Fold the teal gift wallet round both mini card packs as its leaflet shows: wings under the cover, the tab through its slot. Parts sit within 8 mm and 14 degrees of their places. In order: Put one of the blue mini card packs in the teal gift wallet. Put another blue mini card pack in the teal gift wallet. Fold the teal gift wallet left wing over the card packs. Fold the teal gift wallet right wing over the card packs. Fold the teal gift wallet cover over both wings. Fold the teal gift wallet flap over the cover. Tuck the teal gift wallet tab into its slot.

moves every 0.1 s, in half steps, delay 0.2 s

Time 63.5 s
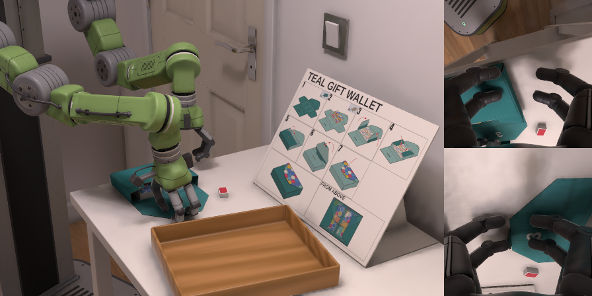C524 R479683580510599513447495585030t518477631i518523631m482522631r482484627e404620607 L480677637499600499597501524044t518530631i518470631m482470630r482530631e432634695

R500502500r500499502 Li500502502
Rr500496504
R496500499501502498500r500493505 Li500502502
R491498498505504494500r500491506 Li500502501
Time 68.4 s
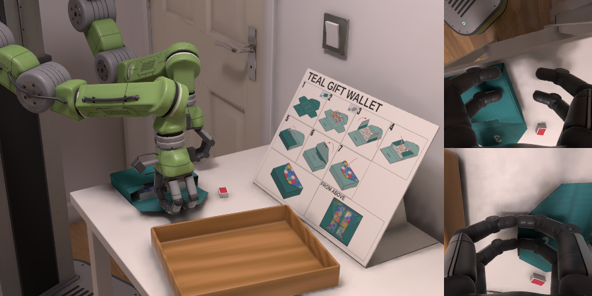C524 R479678577506599490449512585000t518492631i518505630m482506631r482493631e404621612 L480677637499600498597501524044t518530631i518470631m482470630r482530631e432634694

R481448535473500485500
R478456538475500486500
R478464538478500488500t500502499i500497498
R486478525490500495500t500498499i500502499m500500498r500500498
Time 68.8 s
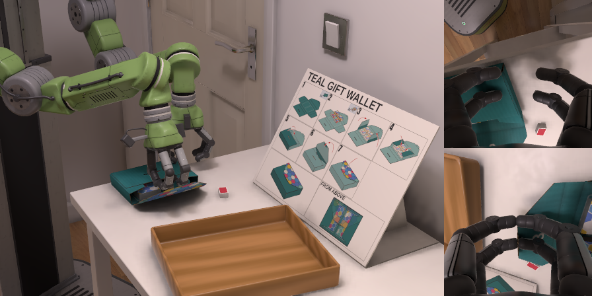C524 R476667582518594470452535580000t518492631i518504631m482506631r482493631e393626621 L480677637499600498597501524043t518530631i518470631m482470630r482530631e432634694

R498492507506500505500t500490501i500512500m500509499r500491499
R507510490522500512500t500485501i500518500m500515499r500486499 Li500502500
R513524480530500518500m500515500r500485500
R516530470533500522500t500493500i500510500r500491500
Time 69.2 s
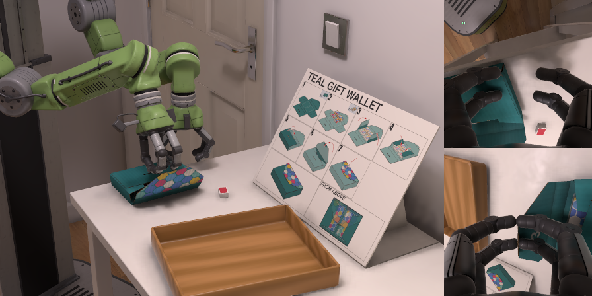C524 R473661586522590463453543577002t518489630i518507630m482508630r482491631e387627625 L480677637499600498597501524043t518530631i518470631m482470630r482530631e432634694

R520528467535500521500t500499499i500504500
R518530468535500519500m500501500r500499500
R514536471535500519500
R511542480532500518500
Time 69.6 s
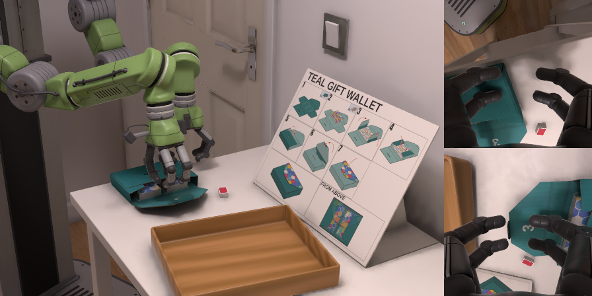C524 R476667582508598485449517584029t518477631i518522631m482522630r482478630e400621616 L480677637499600498597501524044t518530631i518470631m482470630r482530631e432634694

R505544490532500518500
R500540500530500518500
R496532507527500515500
R487518518517500508500
